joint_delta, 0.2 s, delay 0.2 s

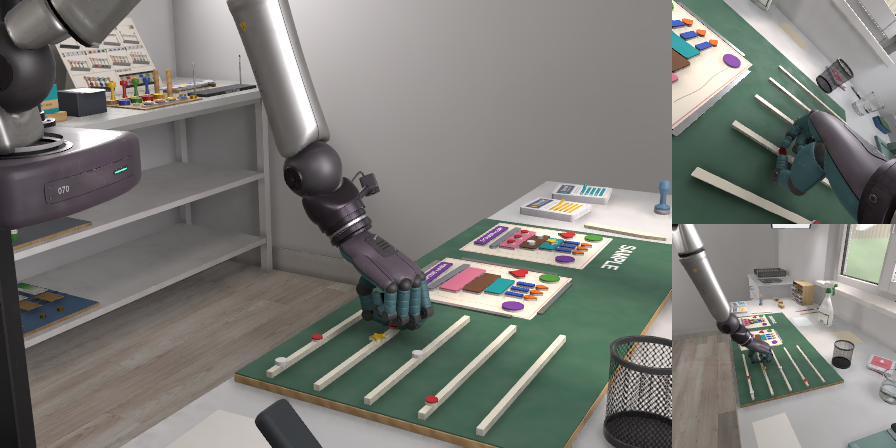R joints -22 55 -4 108 43 -21 -14, 545 120 767, 0 0 -100, 99 -17 0, 5, tips 17 30 106, 19 57 108, 6 43 74, -10 40 66, -21 39 59. Torso joints 692. Camera 871 -883 1216, -36 89 -28, 93 37 -1

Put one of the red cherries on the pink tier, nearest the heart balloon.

R485486487503518514490495t501505499i501496498m500500496r500500496l500500497
